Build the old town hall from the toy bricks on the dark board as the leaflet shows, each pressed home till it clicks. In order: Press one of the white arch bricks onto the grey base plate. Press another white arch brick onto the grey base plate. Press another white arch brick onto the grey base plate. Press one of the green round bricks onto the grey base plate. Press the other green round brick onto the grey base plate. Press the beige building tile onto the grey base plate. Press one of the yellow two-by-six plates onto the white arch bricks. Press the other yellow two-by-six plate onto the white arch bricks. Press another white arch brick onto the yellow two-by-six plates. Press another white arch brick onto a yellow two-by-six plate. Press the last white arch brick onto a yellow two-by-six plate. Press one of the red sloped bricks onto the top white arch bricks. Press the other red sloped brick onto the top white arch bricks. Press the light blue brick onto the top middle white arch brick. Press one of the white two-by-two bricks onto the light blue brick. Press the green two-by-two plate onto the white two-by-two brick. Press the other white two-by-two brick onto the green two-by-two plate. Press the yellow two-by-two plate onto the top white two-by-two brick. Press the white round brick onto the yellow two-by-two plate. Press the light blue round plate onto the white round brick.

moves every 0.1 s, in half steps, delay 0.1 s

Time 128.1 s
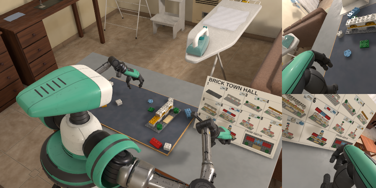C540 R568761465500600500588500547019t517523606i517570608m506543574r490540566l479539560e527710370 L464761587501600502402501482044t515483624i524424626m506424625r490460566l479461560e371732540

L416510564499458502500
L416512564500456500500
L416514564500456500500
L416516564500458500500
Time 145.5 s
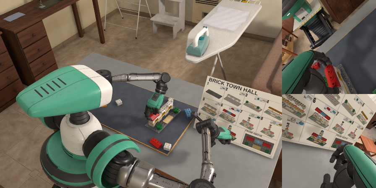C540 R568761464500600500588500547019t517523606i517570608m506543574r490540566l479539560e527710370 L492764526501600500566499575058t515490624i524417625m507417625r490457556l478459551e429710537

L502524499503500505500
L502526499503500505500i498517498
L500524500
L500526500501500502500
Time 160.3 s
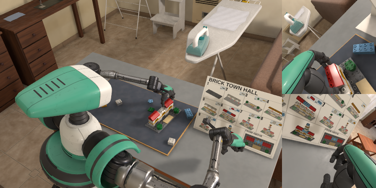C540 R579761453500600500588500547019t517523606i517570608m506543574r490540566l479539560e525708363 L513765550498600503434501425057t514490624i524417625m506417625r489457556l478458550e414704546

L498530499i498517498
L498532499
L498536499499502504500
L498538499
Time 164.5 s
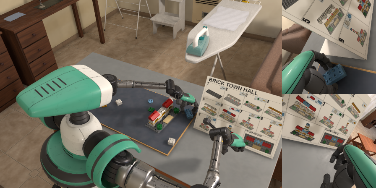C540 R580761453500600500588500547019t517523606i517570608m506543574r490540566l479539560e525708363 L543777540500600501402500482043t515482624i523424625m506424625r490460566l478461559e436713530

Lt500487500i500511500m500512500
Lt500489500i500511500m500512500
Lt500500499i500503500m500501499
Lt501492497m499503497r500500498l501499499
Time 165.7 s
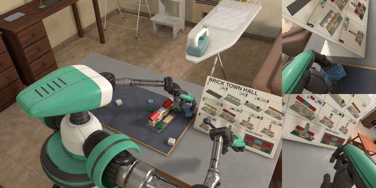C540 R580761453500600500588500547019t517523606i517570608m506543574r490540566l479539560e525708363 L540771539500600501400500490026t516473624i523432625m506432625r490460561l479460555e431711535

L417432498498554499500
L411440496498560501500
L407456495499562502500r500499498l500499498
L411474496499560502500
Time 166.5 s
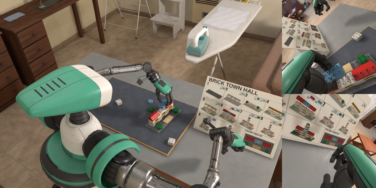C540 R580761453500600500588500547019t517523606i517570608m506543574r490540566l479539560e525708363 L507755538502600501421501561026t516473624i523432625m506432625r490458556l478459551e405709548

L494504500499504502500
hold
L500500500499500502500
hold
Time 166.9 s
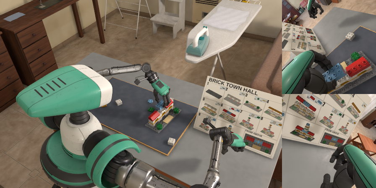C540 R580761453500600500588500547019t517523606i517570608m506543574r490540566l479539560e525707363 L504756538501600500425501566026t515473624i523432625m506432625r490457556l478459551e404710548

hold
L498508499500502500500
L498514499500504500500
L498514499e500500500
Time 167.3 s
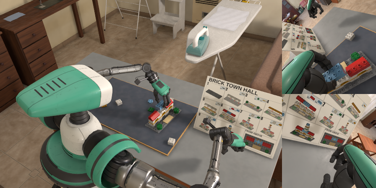C540 R580761453500600500588500547019t517523606i517570608m506543574r490540566l479539560e525707363 L504757538500600500425500566026t515473624i523432625m506432625r490457556l478459551e405710548

L500512500
L500510500
L500508500
hold
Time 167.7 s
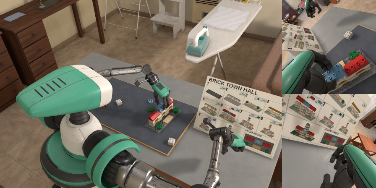C540 R580761453500600500588500547019t517523606i517570608m506543574r490540566l479539560e525708363 L504760538500600500426500567026t515473624i523432625m506432625r490457556l478459551e405711548

hold
hold
L498508499503502497500
L498516499504502495500
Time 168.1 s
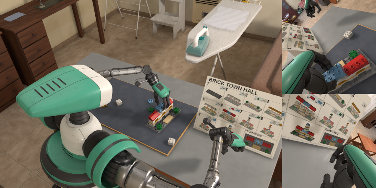C540 R580761453500600500588500547019t517523606i517570608m506543574r490540566l479539560e525708363 L504760538500600500426500567026t516473624i523431625m506432625r490457556l478459551e405711548

L498516499
L498512499
L498510499
L498512499
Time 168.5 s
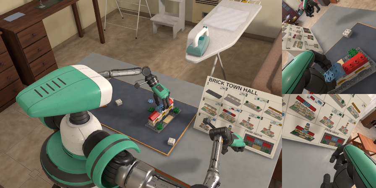C540 R580761453500600500588500547019t517523606i517570608m506543574r490540566l479539560e525708363 L504763538503600501426501568026t515473624i523432625m506432626r490457556l478459551e404712548

L498514499
hold
L498512499
hold
L498512499505500497500
L495510496522500484500
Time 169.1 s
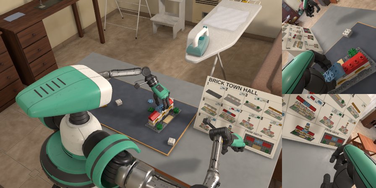C540 R580761453500600500588500547019t517523606i517570608m506543574r490540566l479539560e525708363 L504763538503600501426501568026t515473624i523432625m506432625r490457556l478459551e404712548

L492508493536500471500
L494510494528500477500
L495512496
L498512499
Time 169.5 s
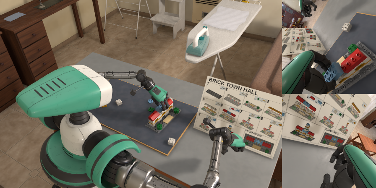C540 R580761453500600500588500547019t517523606i517570608m506543574r490540566l479539560e525708363 L504763538517597519426500567026t515473624i523432625m506432626r490457556l478459551e396712549

hold
hold
L495514496517502486500
L492518493533502473500e457498504
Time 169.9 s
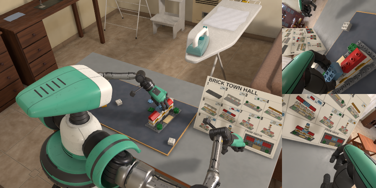C540 R580761453500600500588500547019t517523606i517570608m506543574r490540566l479539560e525708363 L504763538519596521426500567026t514473624i523432625m506432626r490457556l478459551e395712549

L492516493525502478500
L495512496509502492500
hold
hold
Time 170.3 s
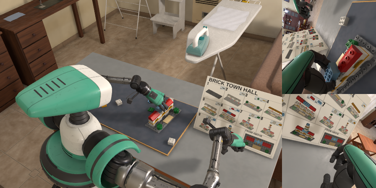C540 R580761453500600500588500547019t517523606i517570608m506543574r490540566l479539560e525707363 L504764538532589534427500568026t513473624i523431625m506432626r490457556l478459551e389712550

L498506499t503487497i500507498m500508497
L498502499t501495499i500503499m500503499
L498500499t500501500i500499500m500499500
Lt500501500i500499500m500499500
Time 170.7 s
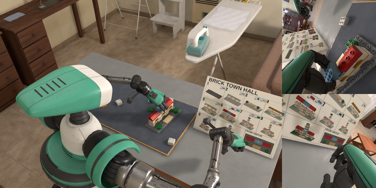C540 R580761453500600500588500547019t517523606i517570608m506543574r490540566l479539560e525708363 L504764538531589534427500568028t514474624i523431625m506431626r490457556l478459551e389712550

Lt500501500i500498500m500498500
Li499500500m500500499
L500498500494500505500t500503500i500497500m500497500
L502496501488500511500t501507500i500494500m500494500r500501502l500501501
L503496503482500518500r500502506l501502505
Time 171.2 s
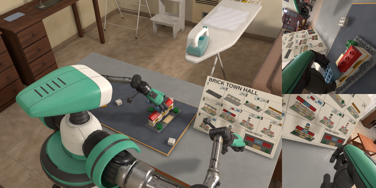C540 R580761453500600500588500547019t517523606i517570608m506543574r490540566l479539560e525707363 L503764537529591531427500568034t513477624i523428625m506428625r490457556l478459551e390712550

L505496504476498524500i501498500m500497500r500501504l501501504
L505494504471498527500t501502500r500501503l500501503
L505494504472498525500r500502504l500500502
L503496505473500525500
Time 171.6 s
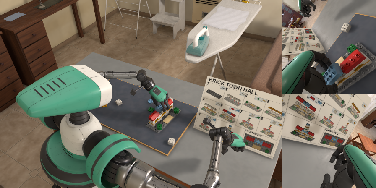C540 R580761453500600500588500547019t517523606i517570608m506543574r490540566l479539560e525707363 L504763538513598514427500568043t515482624i524424625m506424626r490459561l478460555e397711549

L503496503473500525500l501500502
L505494504472498525500r500500502
L503496503472498525500l500500502
L503498503475498522500r500499501l500500502e548494485
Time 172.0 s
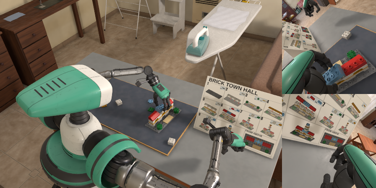C540 R580761453500600500588500547019t517523606i517570608m506543574r490540566l479539560e525707363 L504762538494600494426500567043t515482624i524424625m506424626r490461565l479461557e407712547

L503498503480498519500r500499501
L501498502488500511500
L500500500496500505500
hold
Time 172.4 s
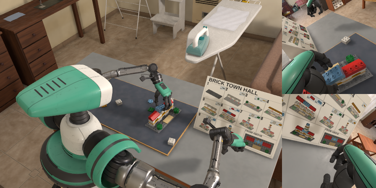C540 R580761453500600500588500547019t517523606i517570608m506543574r490540566l479539560e525707363 L504762538483597482426500567043t515482624i524424625m506424626r490460566l479461559e415711544

hold
L498498499501502498500
L498496499501504498500t500498500i500502500m500503500
Lt500492500i500508500m500509500
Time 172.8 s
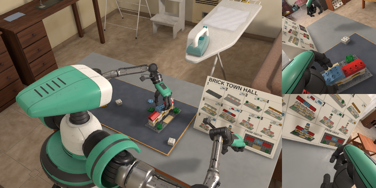C540 R580761453500600500588500547019t517523606i517570608m506543574r490540566l479539560e525707363 L503762538483597482426500568043t515482624i524425625m506424626r490460566l479461559e415711544

Lt500488500i500511500m500512500
Lt500489500i500511500m500513499
Lt500499500i500504500m500501499
Lt501493498i499502499m500503498r500500499
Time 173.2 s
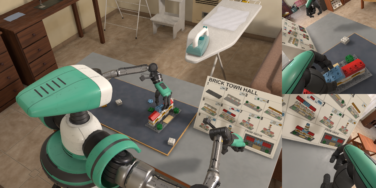C540 R580761453500600500588500547019t517523606i517570608m506543574r490540566l479539560e525707363 L504761538483597482427500568028t515476625i524433626m506434626r490460566l479461559e415711544

Lt502484495i498504498m500505497r500500497l500500497
Lt502479494i498507498m500509497l501500497
Li499509498r500500497
L499496498506500494500i499511497m499511496r500500497l501499498
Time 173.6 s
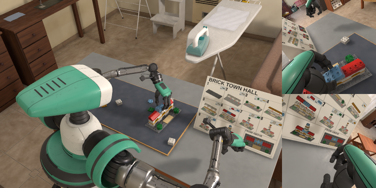C540 R580761453500600500588500547019t517523606i517570608m506543574r490540566l479539560e525707363 L503762538483597482427500568027t515474624i523432625m507433625r490460563l479461557e415711544

L495490494514498488500l500500498
L495488494519496485500r500500497l500500498
L497490497517496484500t501481495r500500497l500500498
L499494498510498488500
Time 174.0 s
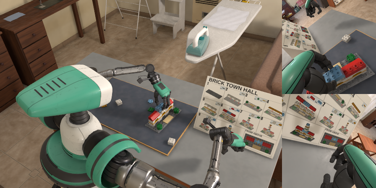C540 R580761453500600500588500547019t517523606i517570608m506543574r490540566l479539560e525707363 L503760537492599492426499567026t515474624i524433625m506433625r491460560l479460554e410710546

Lr500499497l500499498
L500500500500500500500
L500500500
Lr499499499l500499499
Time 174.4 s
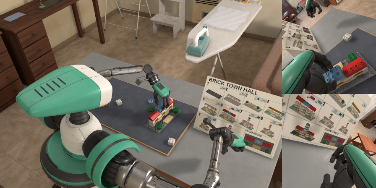C540 R580761453500600500588500547019t517523606i517570608m506543574r490540566l479539560e525707363 L503760537495600495425500566026t515475624i524433625m506433625r491459557l479459552e407710547

L502500501499502502500
L504500501499504504500
L502502501499502502500r500498499
L500502500503500497500
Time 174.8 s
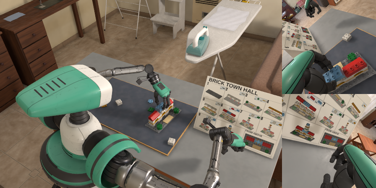C540 R580761453500600500588500547019t517523606i517570608m506543574r490540566l479539560e525707363 L504760537494600494426499568026t515475624i524433625m506433625r490458556l478458551e408710547

L496504499506500495500
L496502499506500494500
L499502498
L501500498502500499500
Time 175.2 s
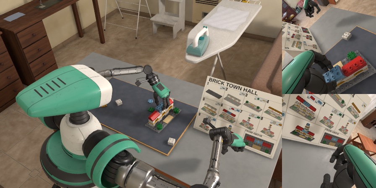C540 R580761453500600500588500547019t517523606i517570608m506543574r490540566l479539560e525707363 L503761537497600498426499568026t515475624i524433625m506433625r490457556l478458551e406711547

hold
hold
L498504499501500498500
L498510499501500496500
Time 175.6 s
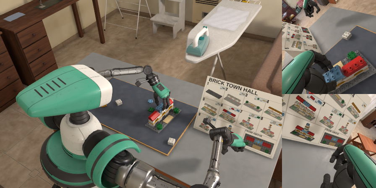C540 R580761453500600500588500547019t517523606i517570608m506543574r490540566l479539560e525707363 L504761537497600499426499568026t515475624i524433625m506433625r490457556l478458551e406711547

L498512499
L500508500
L500508500
L500508500
